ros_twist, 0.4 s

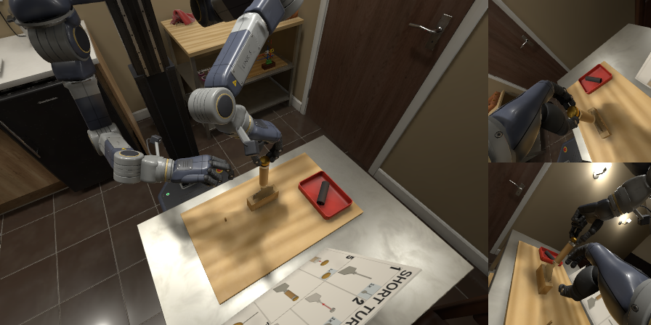R 485 11 976, 24 52 -82, 34 74 57, 44, tips 15 17 125, 24 76 126, 6 76 126, -10 40 66, -21 39 60. L 532 126 1039, 0 0 -100, -3 -100 0, 21, tips 16 -28 124, 24 -63 125, 6 -64 125, -10 -40 61, -21 -40 55. Base. Camera 858 -103 1521, -56 28 -78, 49 87 -4

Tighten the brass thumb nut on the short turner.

right_twist: {linear: {x: 0.000, y: 0.000, z: 0.000}, angular: {x: 0.00, y: 0.00, z: 0.00}}
right_gripper: {position: 0.045}
right_thumb: {thumb_x: 0.000, thumb_y: 0.000, thumb_z: 0.000}
right_index: {index_x: 0.000, index_y: 0.000, index_z: 0.000}
right_middle: {middle_x: 0.000, middle_y: 0.000, middle_z: 0.000}
right_ring: {ring_x: 0.000, ring_y: 0.000, ring_z: 0.000}
right_little: {little_x: 0.000, little_y: 0.000, little_z: 0.000}
left_twist: {linear: {x: -0.001, y: 0.001, z: -0.001}, angular: {x: 0.00, y: 0.01, z: -2.04}}
left_gripper: {position: 0.006}
left_thumb: {thumb_x: -0.002, thumb_y: -0.015, thumb_z: -0.005}
left_index: {index_x: 0.000, index_y: 0.008, index_z: -0.001}
left_middle: {middle_x: 0.000, middle_y: 0.005, middle_z: -0.003}
left_ring: {ring_x: 0.000, ring_y: -0.002, ring_z: -0.008}
left_little: {little_x: -0.002, little_y: -0.002, little_z: -0.007}
cmd_vel: {linear: {x: 0.000, y: 0.000}, angular: {z: 0.000}}
